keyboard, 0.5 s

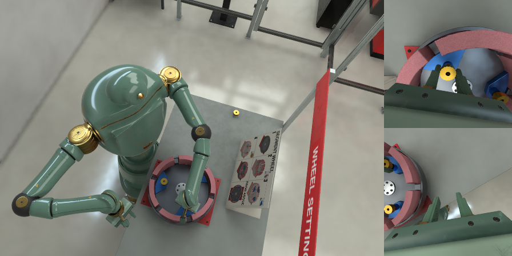R -202 1277 154, 31 93 -22, -58 0 -81, 39. L 60 1365 231, 0 100 0, -87 0 49, 35. Base. Camera 2307, 6 90 44, 100 -6 0

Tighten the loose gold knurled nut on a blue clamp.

L> e62 x35
